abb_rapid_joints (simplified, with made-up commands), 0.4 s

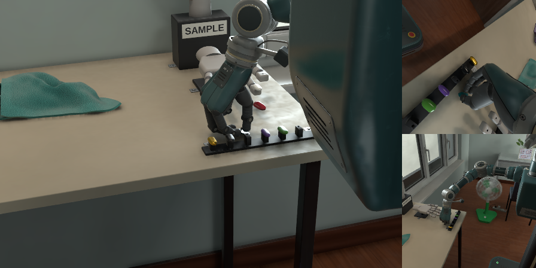R joints 87 12 -114 73 107 -50 -57, 555 68 10, 22 -27 -94, -29 90 -32, 6, tips 17 25 125, 20 46 119, 5 46 118, -9 33 67, -20 34 60. Torso joints 641. Base. Camera -444 301 534, 88 -15 -46, -17 -98 -2
MoveAbsJ [87.5,11.7,-113.6,73.3,106.7,-50.0,-56.6], v10, fine, tool0;
g_MoveTo 6.5;
Set_thumb [17.4,24.5,124.7];
Set_index [20.4,45.6,119.2];
Set_middle [4.5,46.4,118.0];
Set_ring [-8.9,32.7,67.3];
Set_little [-19.7,33.9,60.5];
Set_torso [640.6];
Set_base [0.0,0.0,0.0];

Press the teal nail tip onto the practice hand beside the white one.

MoveAbsJ [85.8,13.2,-111.3,72.3,109.1,-51.2,-62.6], v30, fine, tool0;
g_MoveTo 6.4;
Set_thumb [17.5,24.7,124.7];
Set_middle [4.6,46.5,118.6];
Set_ring [-9.6,33.1,67.5];
Set_little [-19.2,34.0,60.3];
